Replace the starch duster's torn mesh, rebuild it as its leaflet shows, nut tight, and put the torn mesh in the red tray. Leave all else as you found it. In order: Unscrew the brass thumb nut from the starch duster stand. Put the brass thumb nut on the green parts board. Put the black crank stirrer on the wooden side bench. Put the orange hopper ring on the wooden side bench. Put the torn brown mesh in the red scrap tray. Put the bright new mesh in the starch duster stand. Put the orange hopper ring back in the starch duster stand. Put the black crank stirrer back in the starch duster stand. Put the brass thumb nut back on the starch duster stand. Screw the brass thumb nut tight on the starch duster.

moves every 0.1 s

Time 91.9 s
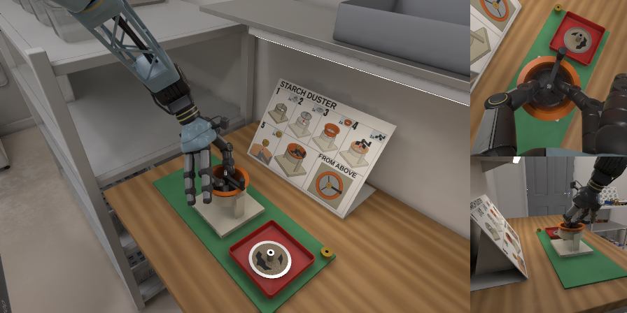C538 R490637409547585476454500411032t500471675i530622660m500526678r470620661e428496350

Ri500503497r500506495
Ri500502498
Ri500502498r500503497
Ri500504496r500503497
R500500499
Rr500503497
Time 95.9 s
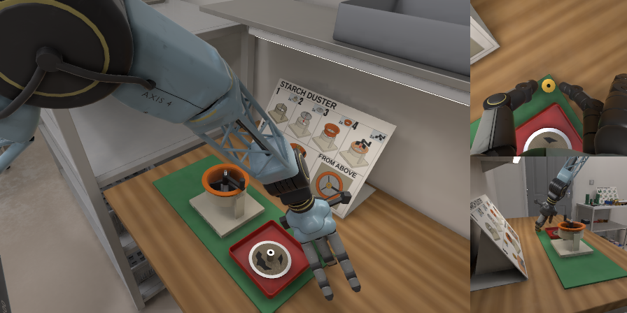C538 R556662367547588499505496400039t500468676i530622659m500530678r470623659e461516319

R499513499
R499507500
Rt500502500i500503497m500499500r500502498
Rt500505500m500495500
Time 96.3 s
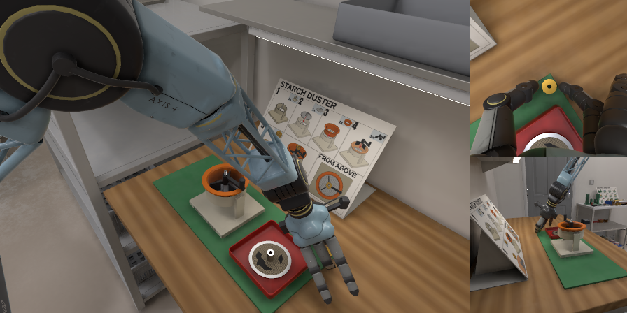C538 R556664367548588500505497400038t500469676i530622660m500530678r470622659e462517321

hold
Rm500495500
Rt500505500m500501500
Rm500501500
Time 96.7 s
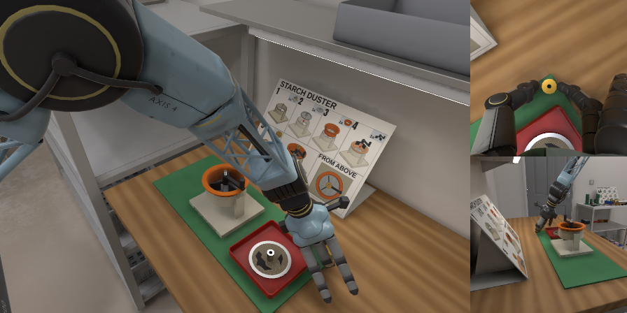C538 R555664367548588500505498400032t500471676i530621660m500526678r470621660e462517321

Rt500505500
Rt500502499i500503497m500496499
Rt500505498i500501499m500491498r500500499
Rt500508497i500496503m500487496r500496503
Ri500493505r500493506
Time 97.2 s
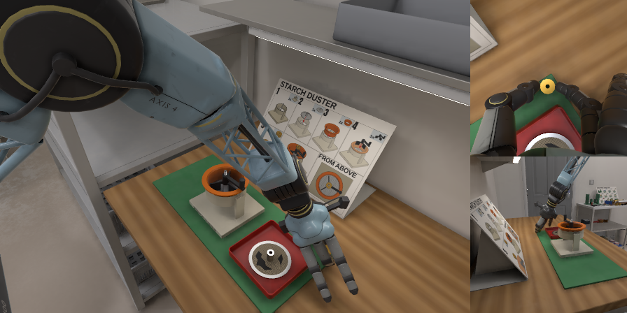C538 R555664368548588501505498400026t500471676i530618663m500521677r470617663e462517321

Rt500509498i500493505r500494505
Ri500496503m500493498r500495503
Ri500499500r500496503
Ri500501499r500498501
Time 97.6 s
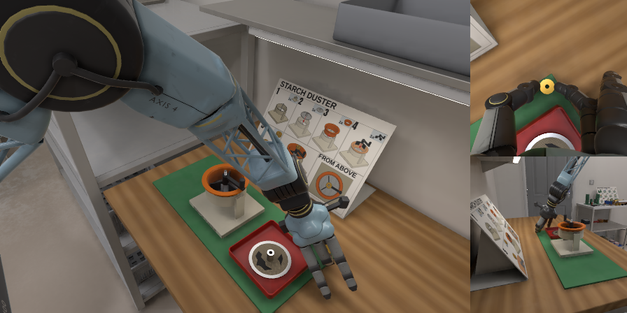C538 R555664368548588501505498400026t500472676i530607671m500520676r470607671e462517321

Ri500501499r500501499
hold
R499501497r500497502
R497488498498502501500r500495503
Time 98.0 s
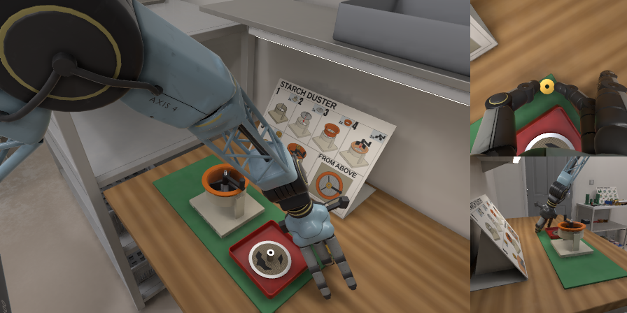C538 R555664367547588500505498400025t500472676i530603673m500520677r470608670e462517321

R493472502499504500500
R483461511500506500500r500498501
R473460517499508500500m500490497r500498501
R468463521499509500500r500498501
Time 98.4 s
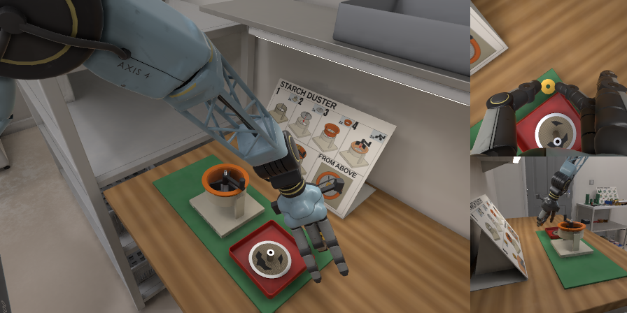C538 R549650371547588496496497400025t500474675i530603673m500522677r470603673e454508321

R465466523499509501500r500498501
R464469524499509501500r500498501
R463472524500508501500
R461473526500508500500
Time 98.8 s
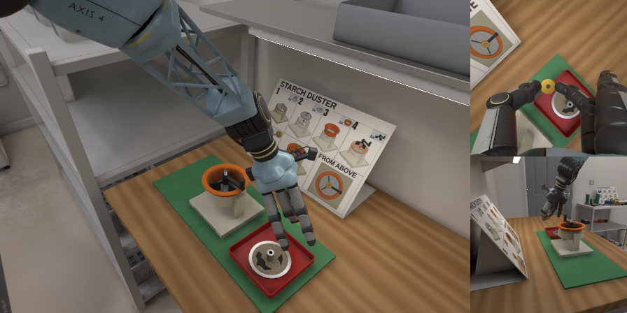C538 R534637381546588490484497401025t500474675i530603673m500522677r470601674e442498326

R460474525499509500500r500498501
R459476526499509501500
R459477527500508501500
R459479527500508501500
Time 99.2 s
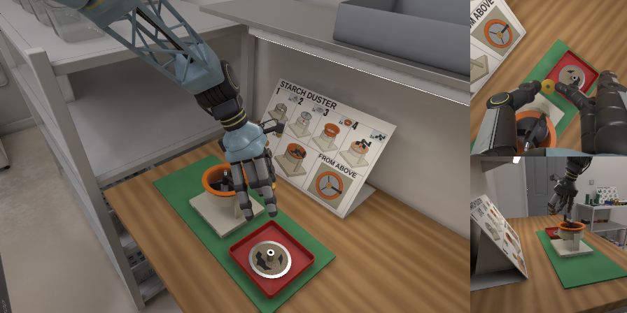C538 R516626392545588484471497404025t500474675i530603673m500522677r470599675e431492332

R458481527499509501500
R457485528499509501500
R457489527500508500500
R463498524500507500500
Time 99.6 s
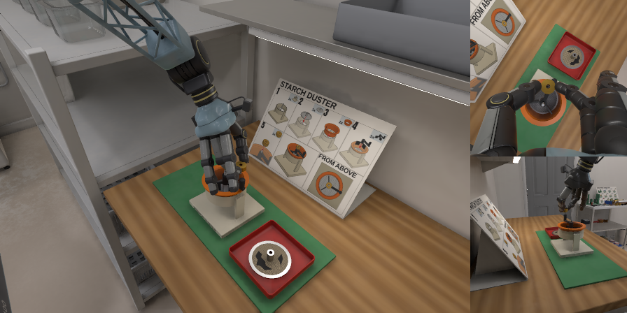C538 R498620403542588479460497408025t500474675i530603673m500522677r470599675e424489338

R471506519499506501500
R483514512499504501500
R493515505
R498510501
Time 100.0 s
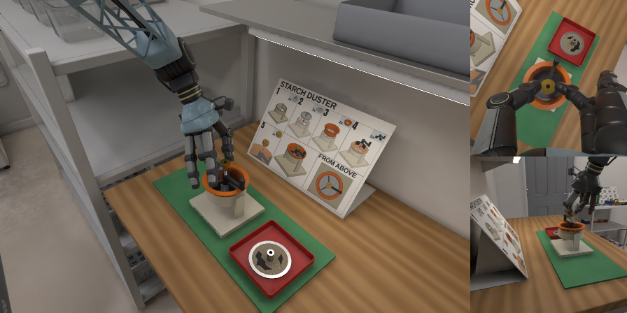C538 R490624409541588475454496411025t500474675i530603673m500522677r470599675e424491344

hold
hold
hold
R500501499
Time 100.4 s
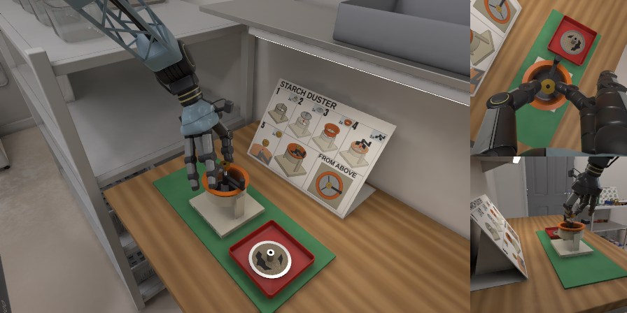C538 R490625409541588476455496411025t500474675i530603673m500522677r470599675e425491344

R501503499
R501504499
R501505500
R500505500
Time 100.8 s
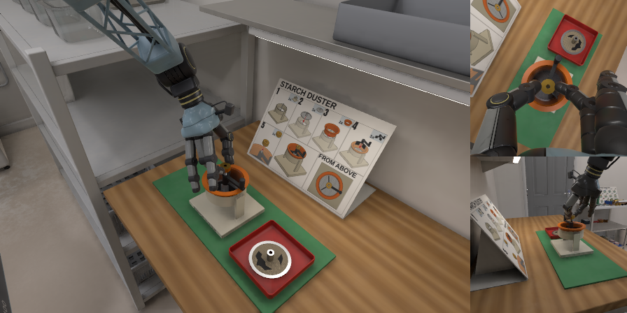C538 R490627409541588476455496411025t500474675i530603673m500522677r470599675e426492344

R500505499
R500505499500501500500
R500505499
R500504500
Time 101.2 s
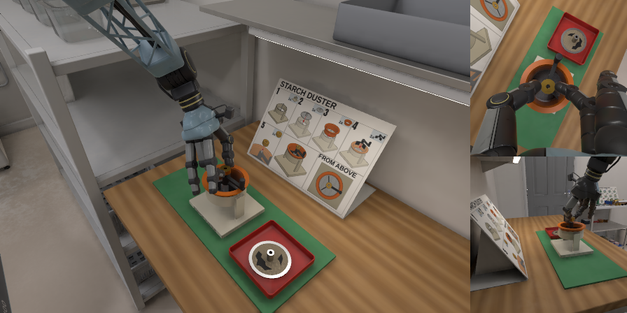C538 R490629408540588475454496411025t500474675i530603673m500522677r470599675e427493345

hold
hold
Rt500503499i500503499m500495498
Rt500501500i500501500m500499500
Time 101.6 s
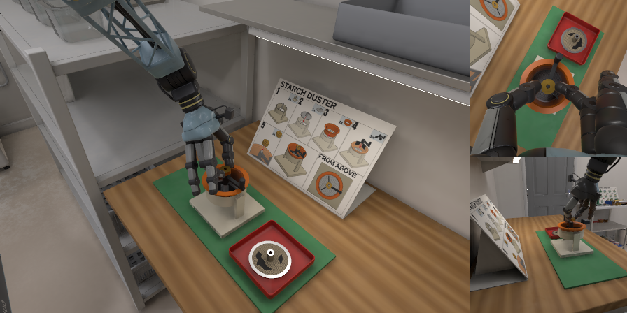C538 R490629408540588475454496411025t500474675i530604673m500522677r470599675e427493345

Rt500499500m500501500
hold
Rt500499500m500501500
Rt500499500i500502499m500502500r500502499
Rt500498500i500503498m500503500r500503498
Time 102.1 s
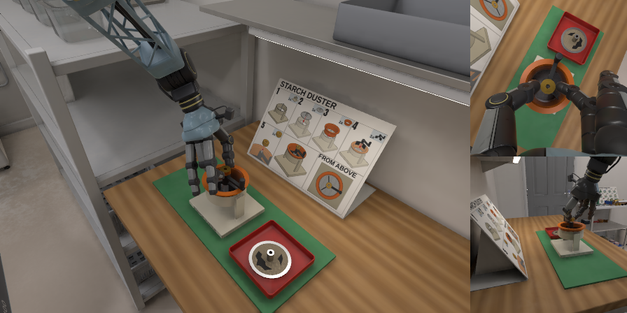C538 R490630408540588475454496411029t500472676i530603673m500524678r470600674e427493345

Rt500498500i500503498m500502500
hold
Ri500509494m500501500r500510494
Ri500512492r500516490
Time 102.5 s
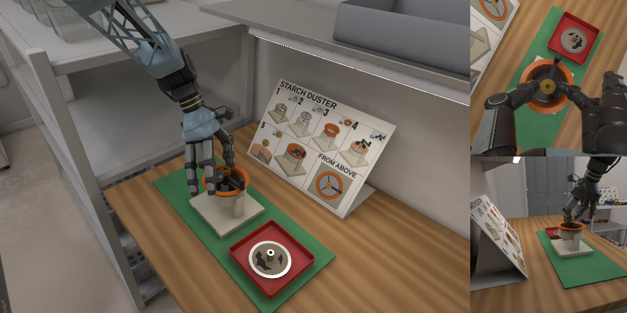C538 R490630408540588475454496411033t500470676i530610669m500526678r470607670e427493345

Rm500502500r500516489
Ri500506495r500512491
R500501496i500505496
R500503489i500505496r500505496
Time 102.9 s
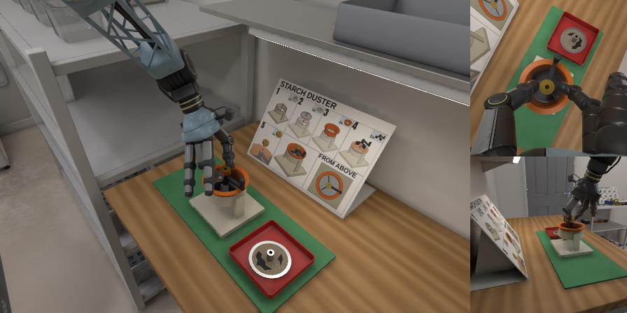C538 R490630407540588475454496411035t500470676i530615665m500528678r470621660e427493345

R501503484i500505496r500504496
R503502482t500502500i500505496
R508502488t500506499i500505496r500503497
R516502502t500510499i500505496r500505496
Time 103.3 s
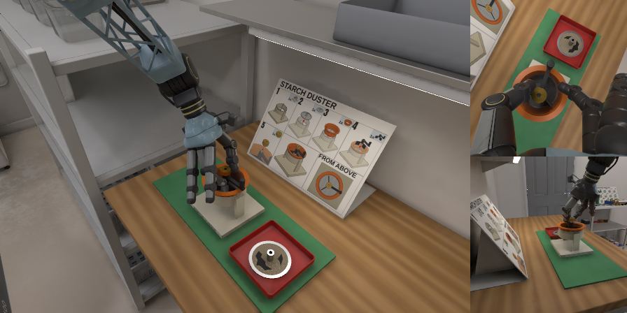C538 R493630403540588475454497411039t500465677i530621661m500528678r470621661e426492343

R516501516t500511498i500504496
R509501526t500505499i500503497
R499500522t500501500r500501499
R490500509t500498500
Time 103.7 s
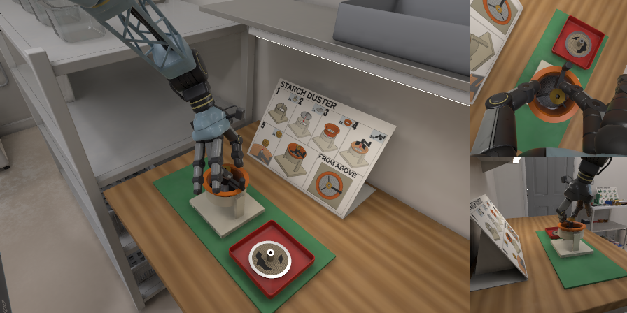C538 R496631411540588475454496412037t500472676i530624657m500532679r470625657e431496347

R485500502
R482499505m500495499
R485499510m500493499
R490500514m500491498
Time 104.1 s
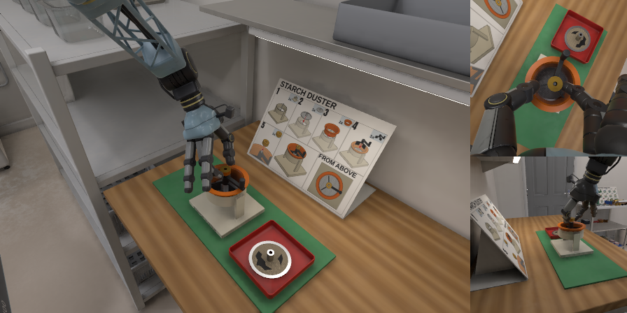C538 R490631413540588475454496411041t500470676i530624657m500534679r470625657e428495348

R490500509m500489498
R484500497m500487497
R483499483m500488497
R490499473m500498499
